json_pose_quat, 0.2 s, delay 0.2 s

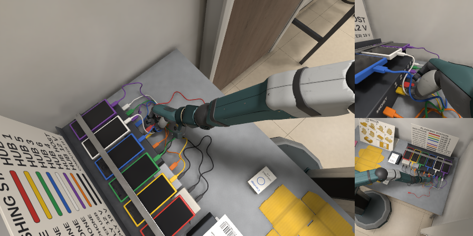R 640 485 55, 8 67 -74, 100 -5 7, 4, tips 15 33 125, 16 59 126, 7 45 66. Base. Camera 415 501 719, 27 -16 -95, -64 -77 -5
{"arm": {"position": [0.640, 0.485, 0.055], "rotation": [0.224, -0.666, -0.653, -0.282], "gripper": 0.004, "thumb": [0.015, 0.033, 0.125], "index": [0.016, 0.059, 0.126], "middle": [0.007, 0.045, 0.066]}, "base": [0.000, 0.000, 0.000]}

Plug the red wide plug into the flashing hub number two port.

{"arm": {"position": [0.656, 0.483, 0.050], "rotation": [0.222, -0.671, -0.649, -0.283], "gripper": 0.000, "thumb": [0.016, 0.043, 0.123], "index": [0.017, 0.048, 0.123]}}
